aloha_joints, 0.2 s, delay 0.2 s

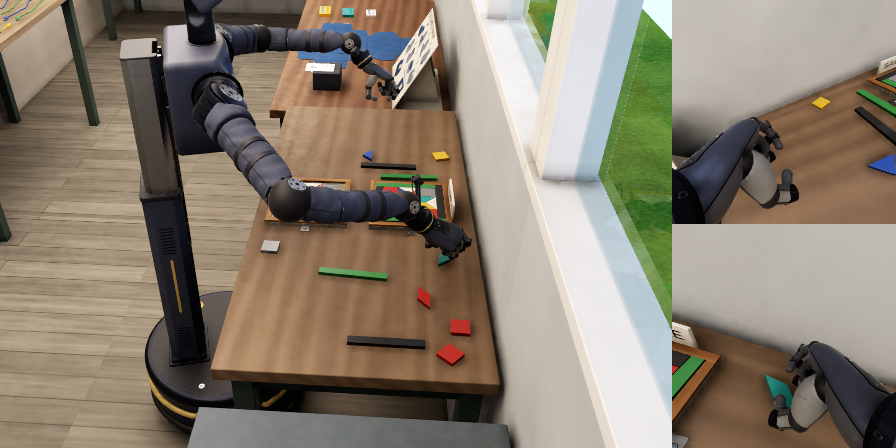R joints 55 67 -75 86 54 -32 65, 606 -414 30, 16 31 -94, 92 -39 3, 22, tips 17 21 106, 17 73 108, 6 44 74, -10 41 66, -21 39 59. L joints 57 58 -59 83 89 -49 6, 621 301 113, -5 -33 -94, -97 25 -4, 19, tips 17 -23 106, 17 -70 108, 6 -44 74, -10 -40 66, -22 -39 59. Torso joints 733. Base. Camera 44 -1705 1095, 17 80 -58, 98 -20 0
[0.992, 1.008, -1.025, 1.442, 1.548, -0.860, 0.099, 0.20, 0.017, -0.023, 0.106, 0.017, -0.070, 0.108, 0.006, -0.044, 0.074, -0.010, -0.040, 0.066, -0.022, -0.039, 0.059, 0.955, 1.178, -1.314, 1.505, 0.937, -0.557, 1.133, 0.23, 0.017, 0.021, 0.106, 0.017, 0.073, 0.108, 0.006, 0.044, 0.074, -0.010, 0.041, 0.066, -0.021, 0.039, 0.059, 0.733, 0.000, 0.000, 0.000]

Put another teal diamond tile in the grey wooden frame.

[0.992, 1.008, -1.025, 1.442, 1.549, -0.860, 0.098, 0.20, 0.017, -0.023, 0.107, 0.017, -0.070, 0.108, 0.006, -0.044, 0.074, -0.010, -0.040, 0.066, -0.021, -0.039, 0.059, 0.952, 1.170, -1.308, 1.502, 0.907, -0.573, 1.164, 0.23, 0.017, 0.021, 0.106, 0.017, 0.073, 0.108, 0.006, 0.044, 0.074, -0.010, 0.041, 0.065, -0.021, 0.039, 0.059, 0.733, 0.000, 0.000, 0.000]
